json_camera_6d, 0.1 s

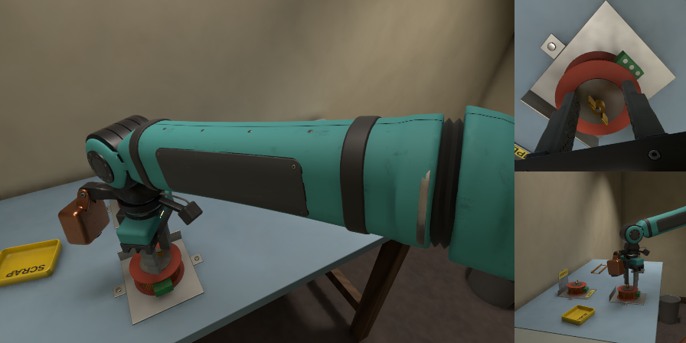R -179 154 531, 0 81 58, -9 58 -81, 44. Camera 506, 0 -81 -58
{"arm": {"position": [-0.179, 0.154, 0.531], "rotation": [0.996, 0.052, -0.071, -0.088, 0.581, -0.809], "gripper": 0.044}}

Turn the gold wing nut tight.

{"arm": {"position": [-0.173, 0.166, 0.510], "rotation": [0.998, 0.036, -0.050, -0.062, 0.582, -0.811], "gripper": 0.044}}
